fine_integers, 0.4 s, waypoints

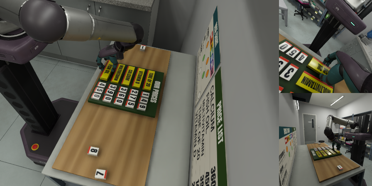R 402 71 48, 0 -2 -100, -100 1 0, 31, tips 16 24 124, 24 70 126, 7 70 125, -11 43 56, -22 41 51. Base. Camera 642 -515 682, -8 61 -79, 97 22 7
40161,7131,4847,21941,-22259,144,3077,1603,2418,12421,2391,6992,12558,658,6996,12488,-1056,4272,5576,-2185,4143,5134,0,0,0

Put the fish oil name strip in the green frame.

40161,7128,4287,21951,-22260,155,1653,1717,4316,11914,2265,5951,12328,617,6088,12200,-989,4221,5589,-2138,4138,5146,-40,-99,-7
